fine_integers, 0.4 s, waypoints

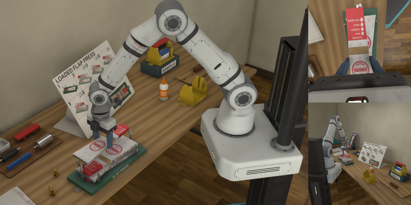R 574 -25 922, 0 -1 -100, -67 74 -1, 60. Base. Camera 587 1209 1943, -14 -81 -57, -99 17 0
57437,-2505,92164,11224,-29330,103,6039,0,0,0

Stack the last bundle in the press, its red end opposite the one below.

56627,-1548,87923,11237,-29301,19,5721,1,0,-2
